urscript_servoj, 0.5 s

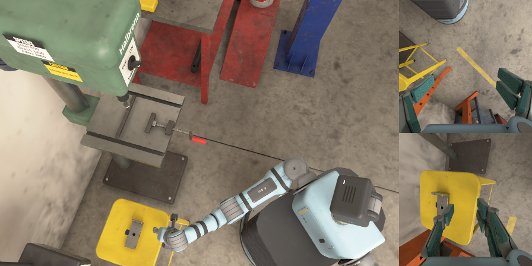R joints 66 -2 47 -23 -100 -56, 598 -278 742, 21 -36 -91, -74 56 -39, 48. L joints 101 0 13 0 -115 0, 551 212 904, 0 0 -100, 0 100 0, 120. Torso joints 108. Camera 508 -101 2156, -17 -33 -93, -88 47 0
servoj([1.1584, -0.0345, 0.8149, -0.3937, -1.7475, -0.9743]) # right
rq_move(152) # right
servoj([1.7676, 0.0007, 0.2330, 0.0001, -1.9994, -0.0004]) # left
rq_move(0) # left
set_torso([0.108])

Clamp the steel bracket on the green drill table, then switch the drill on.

servoj([1.0461, -0.0393, 0.9571, -0.5786, -1.5759, -1.5719]) # right
servoj([1.7697, 0.0007, 0.2271, 0.0000, -1.9959, -0.0005]) # left
